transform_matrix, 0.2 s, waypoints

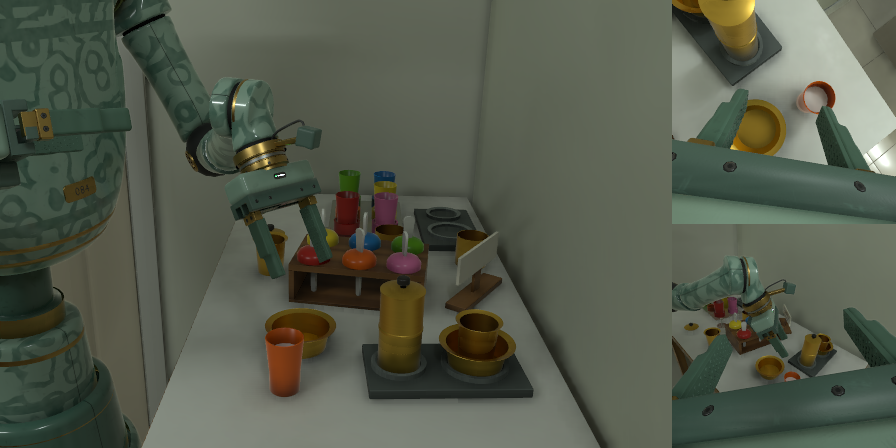R 352 -190 1169, 43 90 -7, 86 -38 35, 110. L 475 20 974, 50 -22 -83, -41 -91 -1, 68. Base. Camera 825 -706 1326, -36 86 -35, 92 39 2
right matrix: -0.287 0.856 0.430 0.352 0.210 -0.382 0.900 -0.190 0.935 0.348 -0.070 1.169; gripper: 0.110
left matrix: 0.760 -0.409 0.505 0.475 -0.344 -0.913 -0.221 0.020 0.551 -0.006 -0.834 0.974; gripper: 0.068
base: 0.000 0.000 0.000

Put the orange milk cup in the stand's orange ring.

right matrix: -0.287 0.856 0.430 0.352 0.209 -0.382 0.900 -0.190 0.935 0.348 -0.070 1.169
left matrix: 0.706 -0.525 0.475 0.481 -0.438 -0.851 -0.290 -0.031 0.557 -0.003 -0.830 0.958
